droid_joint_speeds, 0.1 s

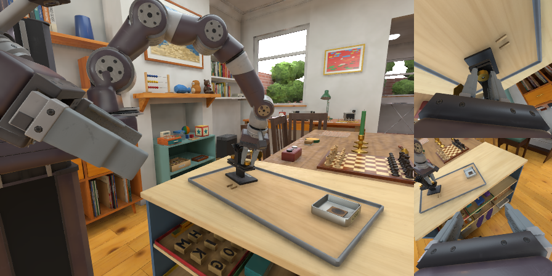R joints -20 0 42 121 124 41 21, 372 52 277, 36 70 -62, 88 -47 -3, 94. L joints 57 38 47 60 -33 42 90, 225 595 97, -34 16 -93, -83 -52 21, 26. Torso joints 745. Base. Camera 586 -56 326, -65 74 -18, 76 65 -3

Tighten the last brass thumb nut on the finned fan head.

[0.00, 0.00, 0.00, 0.00, 0.00, 0.00, 0.00, 0.00, 0.00, 0.12, -0.26, 0.20, -0.03, -0.02, -1.94, 0.76, 0.000, 0.000, 0.000, 0.00]
